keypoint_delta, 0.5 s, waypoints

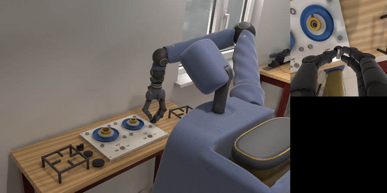R 93 781 1458, -1 100 1, 93 0 37, 12, tips 0 -17 176, 15 18 178, -15 18 178. Base. Camera 871, 2 41 91, 100 -6 0

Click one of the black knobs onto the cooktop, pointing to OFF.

R486527437515500495486500498t500515493i500488495m500486495 B500501500
